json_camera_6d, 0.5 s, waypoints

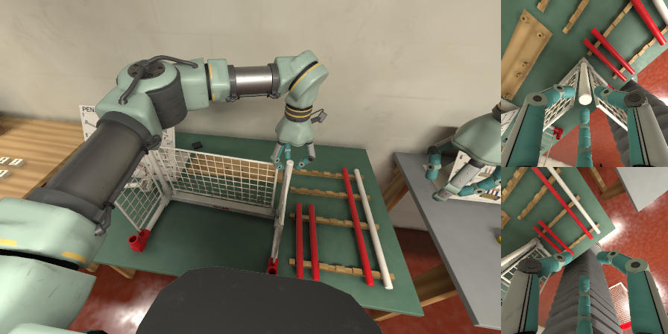R 378 37 401, 0 69 72, 21 70 -68, 44, tips 0 -30 146, 26 15 146, -26 15 147. L 109 -14 581, 1 70 71, 89 32 -33, 35, tips 0 26 146, 22 -13 146, -23 -13 146. Base. Head 8 46. Camera 715, 0 -69 -72
{"right": {"position": [0.378, 0.037, 0.401], "rotation": [0.978, -0.155, 0.143, 0.211, 0.704, -0.678], "gripper": 0.044, "thumb": [0.000, -0.030, 0.146], "index": [0.026, 0.015, 0.146], "middle": [-0.026, 0.015, 0.147]}, "left": {"position": [0.109, -0.014, 0.581], "rotation": [0.462, -0.638, 0.616, 0.887, 0.322, -0.332], "gripper": 0.035, "thumb": [0.000, 0.026, 0.146], "index": [0.022, -0.013, 0.146], "middle": [-0.023, -0.013, 0.146]}, "base": [0.000, 0.000, 0.000], "head": [0.138, 0.803]}

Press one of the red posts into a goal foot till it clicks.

{"right": {"position": [0.378, 0.037, 0.401], "rotation": [0.978, -0.155, 0.143, 0.211, 0.704, -0.678], "gripper": 0.044, "thumb": [0.000, -0.030, 0.146], "index": [0.026, 0.015, 0.146], "middle": [-0.025, 0.015, 0.146]}, "left": {"position": [-0.034, -0.029, 0.526], "rotation": [-0.097, -0.710, 0.698, 0.995, -0.079, 0.059], "gripper": 0.036, "thumb": [0.000, 0.026, 0.146], "index": [0.022, -0.012, 0.146], "middle": [-0.023, -0.013, 0.146]}, "base": [0.000, 0.000, 0.000], "head": [0.137, 0.803]}
